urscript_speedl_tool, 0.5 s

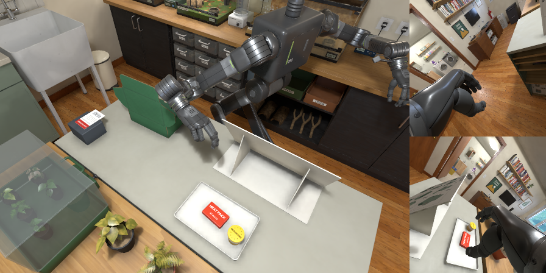R 9 629 541, 24 92 -32, 67 -40 -63, 73, tips 15 3 125, 24 91 125, 6 91 125, -10 40 66, -21 40 59. L 854 675 823, 5 97 -25, -15 26 95, 30, tips 15 -25 124, 21 -69 125, 4 -70 125, -12 -70 121, -28 -72 110. Base. Camera 1660, 1 75 67, 100 -1 0

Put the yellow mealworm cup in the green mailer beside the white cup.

speedl(in_tool([-0.088, 0.139, 0.153, 0.06, 0.08, 0.05]), a=5) # right
rq_move(60) # right
set_thumb([0.000, 0.000, 0.000]) # right
set_index([0.000, 0.000, 0.000]) # right
set_middle([0.000, 0.000, 0.000]) # right
set_ring([0.000, 0.000, 0.000]) # right
set_little([0.000, 0.000, 0.000]) # right
speedl(in_tool([0.001, 0.000, 0.000, 0.00, 0.00, 0.00]), a=5) # left
rq_move(176) # left
set_thumb([0.000, 0.000, 0.000]) # left
set_index([0.000, 0.000, 0.000]) # left
set_middle([0.000, 0.000, 0.000]) # left
set_ring([0.000, 0.000, 0.000]) # left
set_little([0.000, 0.000, 0.000]) # left
set_base([0.000, 0.000, 0.000])
